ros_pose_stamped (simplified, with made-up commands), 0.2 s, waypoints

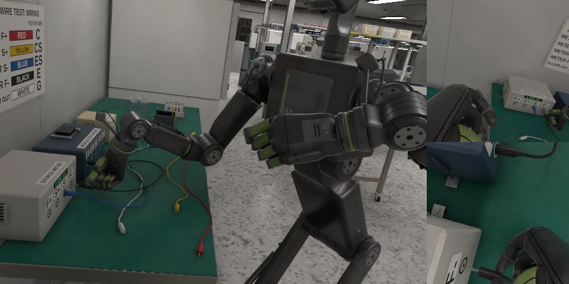R 585 -278 43, 75 27 -60, -36 -61 -71, 1, tips 17 36 106, 19 58 108, 6 45 63, -10 43 56, -22 41 51. L 420 204 334, -11 -81 -58, -98 19 -8, 14, tips 17 -27 107, 18 -67 108, 6 -44 74, -10 -40 66, -21 -39 60. Base. Camera 831 623 512, -56 -77 -31, -83 55 13
right_pose: {position: {x: 0.5846, y: -0.2776, z: 0.0426}, orientation: {x: -0.832, y: 0.332, z: -0.333, w: 0.295}}
right_gripper: {position: 0.0005}
right_thumb: {thumb_x: 0.0174, thumb_y: 0.0359, thumb_z: 0.1060}
right_index: {index_x: 0.0188, index_y: 0.0582, index_z: 0.1078}
right_middle: {middle_x: 0.0064, middle_y: 0.0448, middle_z: 0.0626}
right_ring: {ring_x: -0.0102, ring_y: 0.0432, ring_z: 0.0559}
right_little: {little_x: -0.0221, little_y: 0.0414, little_z: 0.0507}
left_pose: {position: {x: 0.4196, y: 0.2043, z: 0.3344}, orientation: {x: 0.550, y: -0.698, z: 0.318, w: 0.330}}
left_gripper: {position: 0.0138}
left_thumb: {thumb_x: 0.0173, thumb_y: -0.0266, thumb_z: 0.1067}
left_index: {index_x: 0.0177, index_y: -0.0674, index_z: 0.1076}
left_middle: {middle_x: 0.0062, middle_y: -0.0435, middle_z: 0.0739}
left_ring: {ring_x: -0.0099, ring_y: -0.0403, ring_z: 0.0659}
left_little: {little_x: -0.0214, little_y: -0.0392, little_z: 0.0599}
base: {forward: 0.0000, left: 0.0000, turn_left: 0.000}

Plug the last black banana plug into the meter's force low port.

right_pose: {position: {x: 0.5866, y: -0.2791, z: 0.0430}, orientation: {x: -0.833, y: 0.338, z: -0.321, w: 0.297}}
right_gripper: {position: 0.0000}
right_thumb: {thumb_x: 0.0184, thumb_y: 0.0410, thumb_z: 0.1039}
right_index: {index_x: 0.0196, index_y: 0.0533, index_z: 0.1050}
right_middle: {middle_x: 0.0063, middle_y: 0.0448, middle_z: 0.0624}
right_ring: {ring_x: -0.0102, ring_y: 0.0434, ring_z: 0.0557}
right_little: {little_x: -0.0218, little_y: 0.0414, little_z: 0.0505}
left_pose: {position: {x: 0.4194, y: 0.2043, z: 0.3344}, orientation: {x: 0.550, y: -0.699, z: 0.317, w: 0.329}}
left_gripper: {position: 0.0139}
left_index: {index_x: 0.0177, index_y: -0.0675, index_z: 0.1077}
left_middle: {middle_x: 0.0061, middle_y: -0.0435, middle_z: 0.0740}
left_ring: {ring_x: -0.0099, ring_y: -0.0404, ring_z: 0.0660}
left_little: {little_x: -0.0211, little_y: -0.0392, little_z: 0.0600}
